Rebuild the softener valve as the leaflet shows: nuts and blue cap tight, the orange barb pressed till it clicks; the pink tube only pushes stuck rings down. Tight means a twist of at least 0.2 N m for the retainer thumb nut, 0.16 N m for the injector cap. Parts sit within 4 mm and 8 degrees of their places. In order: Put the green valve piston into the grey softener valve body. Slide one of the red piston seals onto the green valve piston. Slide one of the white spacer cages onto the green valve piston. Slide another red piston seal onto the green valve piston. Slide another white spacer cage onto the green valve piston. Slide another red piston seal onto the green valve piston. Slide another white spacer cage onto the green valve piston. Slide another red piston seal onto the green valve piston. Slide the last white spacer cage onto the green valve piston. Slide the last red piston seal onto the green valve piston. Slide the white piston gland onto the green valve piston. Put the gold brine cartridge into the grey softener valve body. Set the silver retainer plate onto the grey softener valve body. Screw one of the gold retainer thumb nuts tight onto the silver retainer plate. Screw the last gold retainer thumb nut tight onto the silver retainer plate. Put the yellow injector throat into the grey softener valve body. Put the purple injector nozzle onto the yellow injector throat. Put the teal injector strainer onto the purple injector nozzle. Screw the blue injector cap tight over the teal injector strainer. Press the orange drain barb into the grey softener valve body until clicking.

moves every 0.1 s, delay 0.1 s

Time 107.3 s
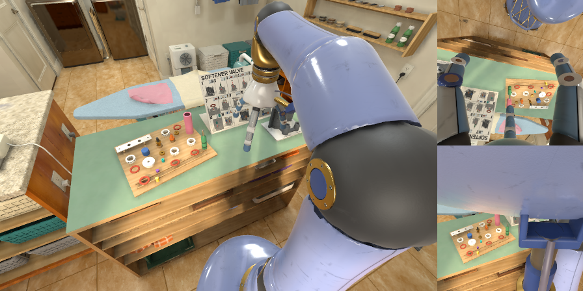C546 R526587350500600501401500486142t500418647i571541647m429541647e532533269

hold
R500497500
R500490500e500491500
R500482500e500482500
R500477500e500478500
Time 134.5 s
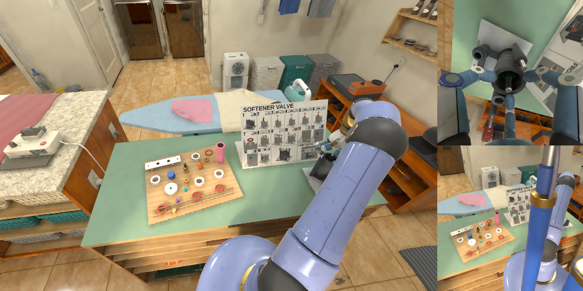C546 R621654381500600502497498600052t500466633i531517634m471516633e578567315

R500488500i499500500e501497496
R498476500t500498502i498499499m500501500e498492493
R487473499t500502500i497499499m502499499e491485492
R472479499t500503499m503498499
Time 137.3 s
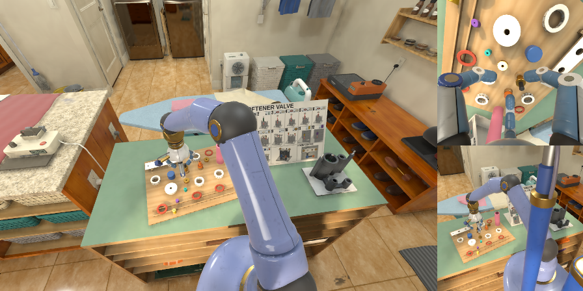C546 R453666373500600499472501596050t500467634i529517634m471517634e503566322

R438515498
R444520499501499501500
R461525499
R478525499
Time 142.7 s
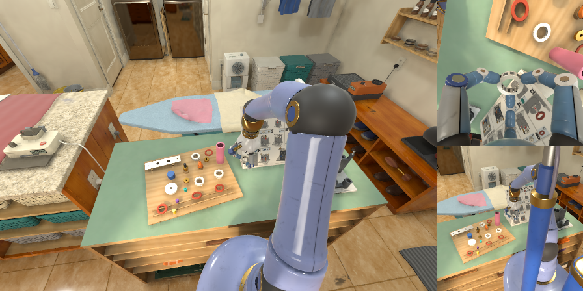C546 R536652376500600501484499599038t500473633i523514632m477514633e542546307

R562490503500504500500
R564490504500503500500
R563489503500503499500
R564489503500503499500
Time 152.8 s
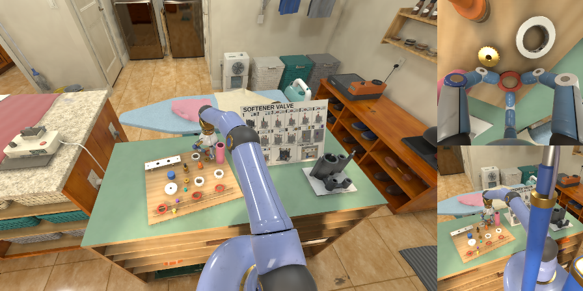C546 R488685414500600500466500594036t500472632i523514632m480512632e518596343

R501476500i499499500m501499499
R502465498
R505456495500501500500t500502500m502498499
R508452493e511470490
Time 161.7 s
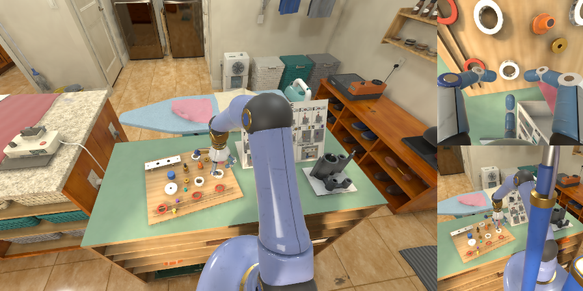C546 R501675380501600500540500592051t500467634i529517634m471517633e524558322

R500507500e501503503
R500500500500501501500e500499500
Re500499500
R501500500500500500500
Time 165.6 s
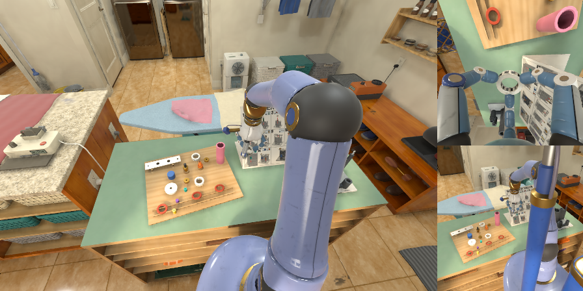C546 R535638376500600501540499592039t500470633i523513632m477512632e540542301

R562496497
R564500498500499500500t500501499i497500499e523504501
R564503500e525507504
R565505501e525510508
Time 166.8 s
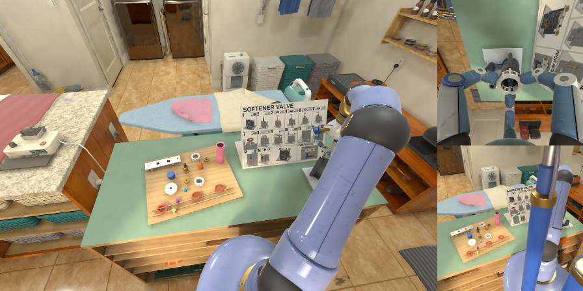C546 R616642379499600500539500592039t500470632i523513632m477512632e574563314

R514514503
R505507501
hold
hold
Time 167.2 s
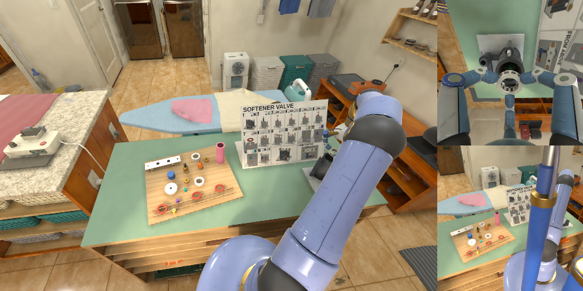C546 R622647380500600500539500592039t500470632i523513632m477512632e576566315

hold
hold
hold
R499499501
hold
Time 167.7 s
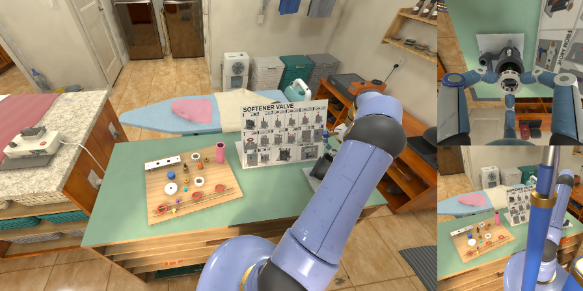C546 R622647380500600501539499592039t500470632i523513632m477512632e576566315

hold
hold
R499509499499500499500
R499517499
R500517499499500499500
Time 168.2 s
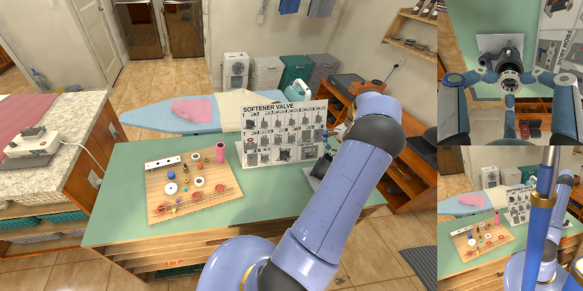C546 R621648380501600500539500592039t500470632i523513632m477512632e576566315

R500512499
R500509500
R500508500
hold
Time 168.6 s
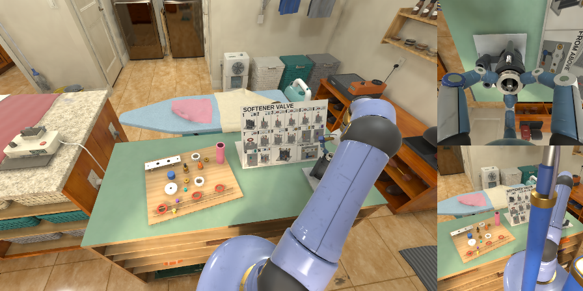C546 R621654380502600499539500592039t500470632i523513632m477512632e576568317

hold
hold
Ri498500500m502499500
Ri499500500m501500500
Rt500500501i501500500m499500500
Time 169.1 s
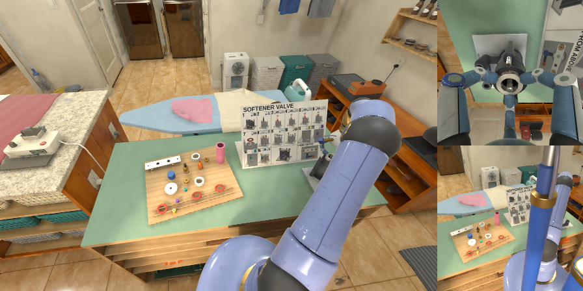C546 R621655380501600499539500592039t500470632i523513632m477512632e576568317

Rt500498502i501501500m499501500
Rt500498503i502501500m498501500
Rt500498502m499501500
hold
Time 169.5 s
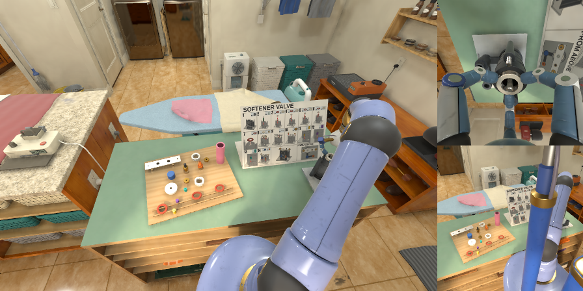C546 R621655380502600499539500592041t500470633i524514632m476513632e576568317

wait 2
Rt500497501
hold
Rt500497500
R500499500t500499500
R500487500t500500499
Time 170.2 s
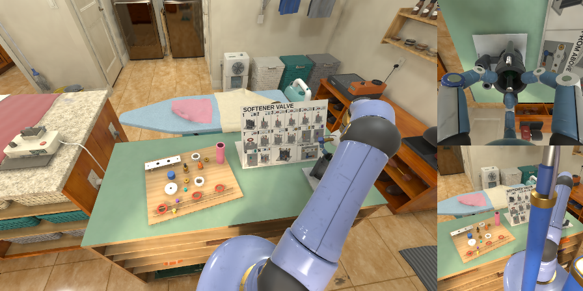C546 R621655380501600499539500592043t500468633i525514632m475513632e576568317

R498472500t500501498i501501500m499501500
R491468499500499500500t500500501i502502501m497502501
R483473498t500500501
R471482496499498500500i502501501
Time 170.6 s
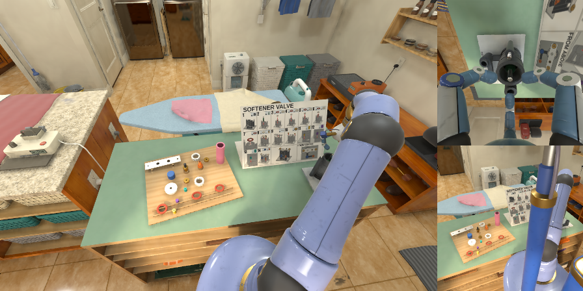C546 R619644380502600499538500592045t500468632i526515632m474514633e573562314

R458491493498497500500m499501500
R448501491498495500500
R442508491497493500500
R439513491496491500500e477485492
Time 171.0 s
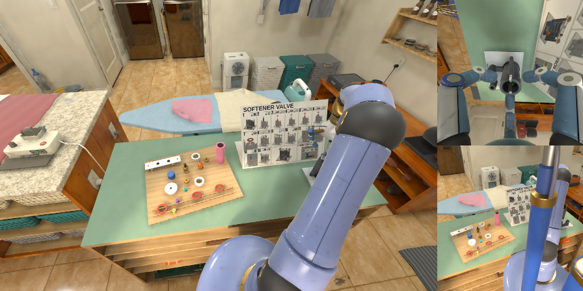C546 R600642377502600498533502594047t500468633i527515633m472516633e562552309

R439517491496489500500
R440519491496488500500
R439519491495488501500
R439519491495487501500
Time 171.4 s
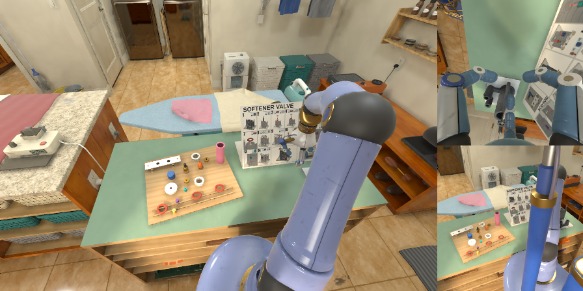C546 R577649373504600493519506598047t500468633i527515633m472516633e555549308

R441520491495487501500
R441520490495487501500
R440520491495488501500
R441519491496489501500
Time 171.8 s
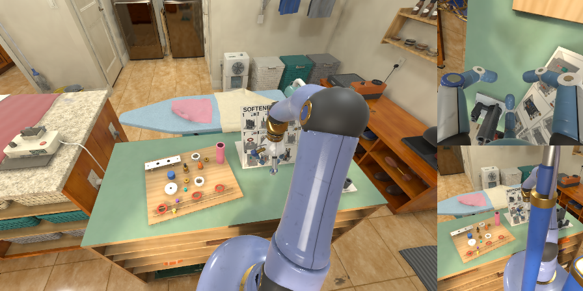C546 R551657369506599487500513599047t500468633i527515633m472516633e546549311

R440519491496489501500
R441520490497491501500
R441520491497492501500
R445520492498494501500e481513515
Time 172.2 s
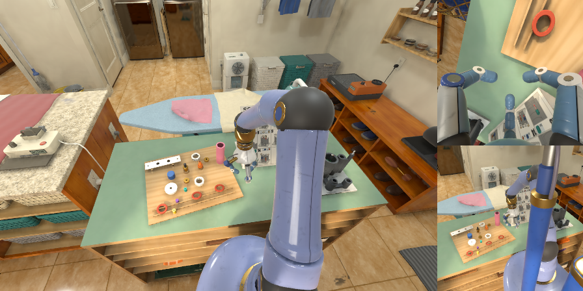C546 R525666365508598482485519597047t500468633i527515633m472516633e536552316

R450521492499497501500
R463523494
R478521496500499501500
R491513499
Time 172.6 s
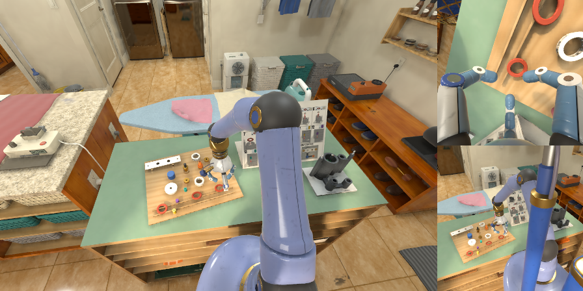C546 R503677362508598480479521595047t500468633i527515633m472516633e526559324

hold
hold
hold
hold
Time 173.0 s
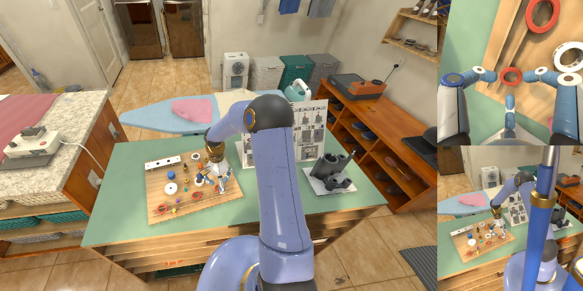C546 R501679361508598480478521595047t500468633i527515633m472516633e526560325

R501507499501500500500
R502513498502500500500
R502513498
R501509499
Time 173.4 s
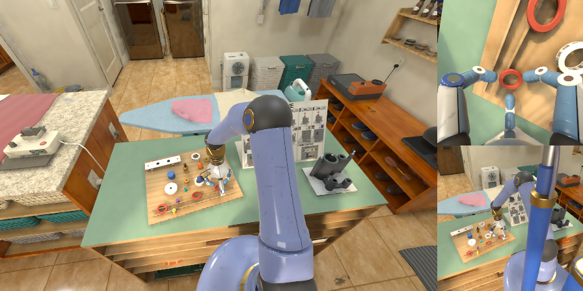C546 R502683361508598482478519596047t500468633i527515633m472516633e525561326

R500505500
hold
Ri501501501
hold
Rt500502500i498499501m502499500
Rt500504500i496498501m504498500
Ri495498500
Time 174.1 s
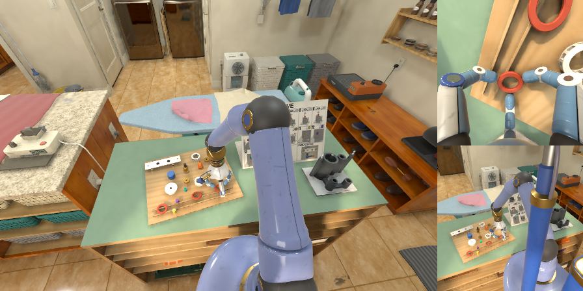C546 R502684361508598482478519596046t500469633i527515633m473515633e525562326

Ri495498500m505497500
Rt500506500i495498500m505497500
Ri495497500m505497500
Rt500501499i498499499m502499499
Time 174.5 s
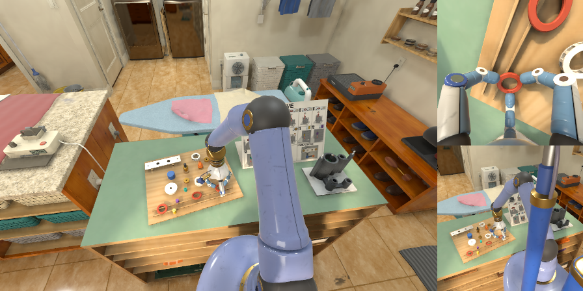C546 R502684361508598482478519596037t500473633i522513633m477513633e525562326

Rt500501498i498498498m502499498
Rm502499498
hold
hold
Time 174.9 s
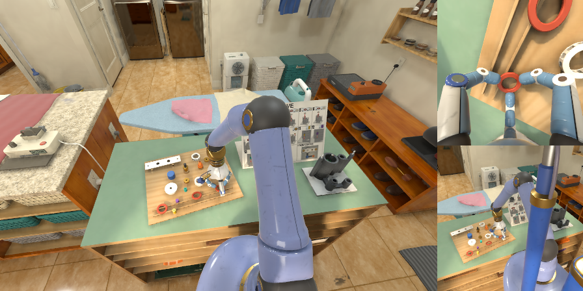C546 R502684361508598482478519596035t500474632i522513632m478513633e525562326

R500495500
R502489500
R511482501
R523478504
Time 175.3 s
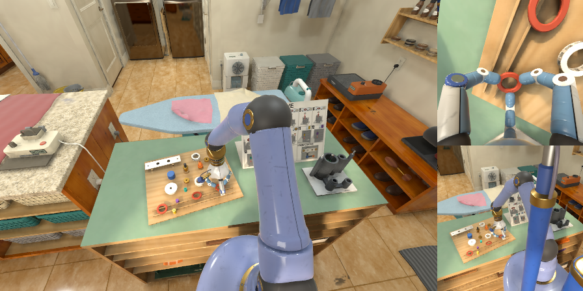C546 R502682361508598482478519596035t500474632i522512632m478513633e526561325

R539477507501501501500
R551477508501502501500
R558478509502502500500
R559478509502502500500
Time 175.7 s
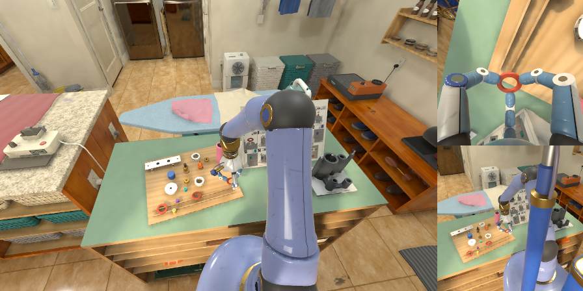C546 R521671364506598484479517596035t500474632i522512632m478513633e537553318

R559478509503502500500
R559479509503503501500
R559479510503504501500
R559479510504503500500
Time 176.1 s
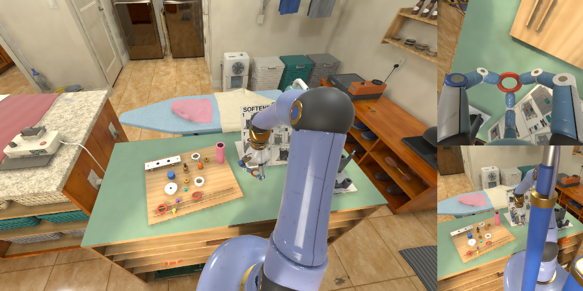C546 R543663368505599488482513598036t500473632i522512632m478513633e545550313

R559478510504503500500
R558479509504504501500
R559480509504503501500
R559479509504503501500
